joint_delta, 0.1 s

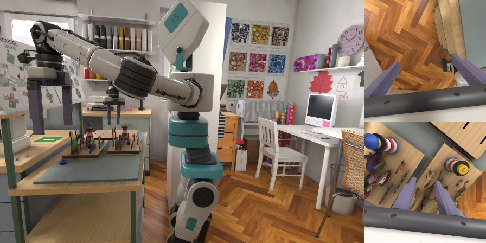R joints 90 48 -83 91 -92 96 -82, 514 -272 173, 4 -1 -100, -83 -56 -3, 46. L joints 106 65 -83 87 96 -112 24, 456 420 288, 0 0 -100, 0 -100 0, 128. Torso joints 387. Base. Camera 79 1011 416, -1 -99 -17, -100 0 4

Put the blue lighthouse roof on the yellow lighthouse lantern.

R499465498479492493424500 B500500500
